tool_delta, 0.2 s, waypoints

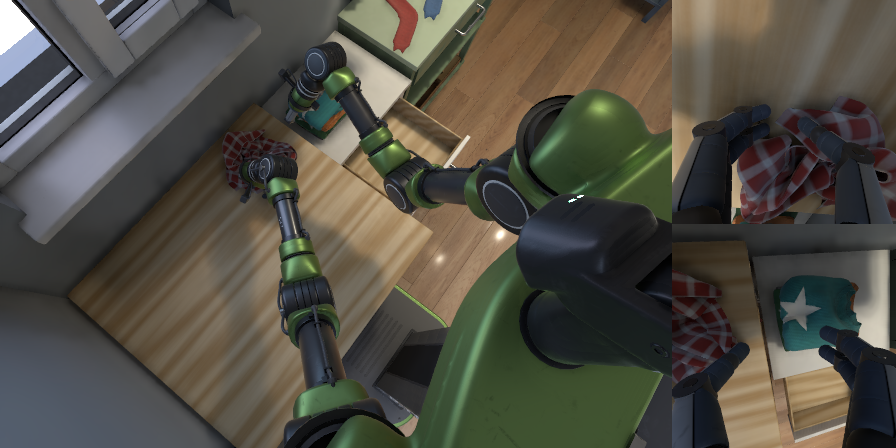R -62 1021 647, -8 94 34, 64 -21 74, 77, tips 0 -48 145, 12 47 147, -12 46 147. L -190 1136 443, -6 100 3, -90 -7 43, 30, tips 0 24 145, 12 -23 146, -12 -23 146. Base. Camera 1918, 3 96 28, 100 -3 0

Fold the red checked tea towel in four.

R500500500500500500501t500500500i500500500m500500500 L500501504500500500501t500501500i500500500m500500500 B500500500
